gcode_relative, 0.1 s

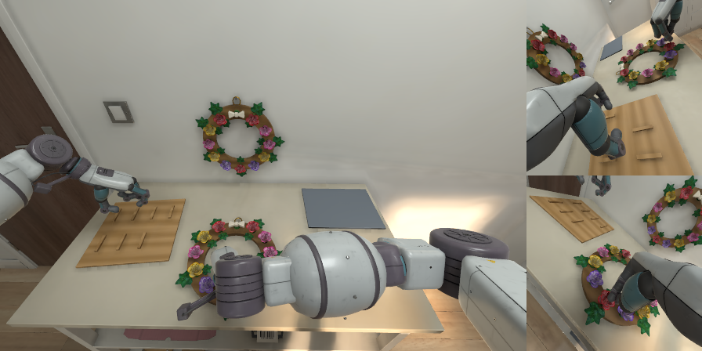R 477 97 76, 0 0 -100, 95 31 0, 0, tips 13 61 147, 27 52 150, 9 56 82. L 694 440 142, 0 0 -100, -35 94 0, 31, tips 24 -23 135, 24 -93 136, 8 -55 93. Base. Head 0 38. Camera 196 1 669, 79 0 -62, 0 -100 0

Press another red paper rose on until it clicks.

T1 G91 G1 X3.5 Y-15.6 Z0.8 A0.0 B-0.1 C0.5 S0.0
T2 G91 G1 X0.0 Y0.0 Z0.0 A0.0 B0.0 C0.0 S30.4
